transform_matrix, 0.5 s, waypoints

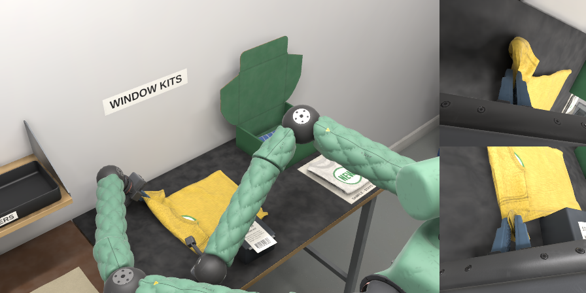R 643 232 42, 68 -42 -60, 2 -81 59, 9. L 1000 236 32, 7 -59 -80, -4 -81 59, 3. Base. Camera -201 833 1223, 63 -50 -59, -63 -78 -2
right matrix: 0.736 0.017 0.677 0.643 0.409 -0.808 -0.424 0.232 0.539 0.589 -0.602 0.042; gripper: 0.009
left matrix: 0.997 -0.037 0.073 1.000 0.013 -0.808 -0.589 0.236 0.081 0.588 -0.805 0.032; gripper: 0.003
base: 0.000 0.000 0.000

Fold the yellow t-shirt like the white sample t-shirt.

right matrix: 0.739 0.014 0.674 0.643 0.406 -0.807 -0.428 0.237 0.538 0.590 -0.602 0.045; gripper: 0.037
left matrix: 0.997 -0.038 0.073 1.000 0.013 -0.807 -0.591 0.236 0.081 0.590 -0.804 0.032; gripper: 0.000
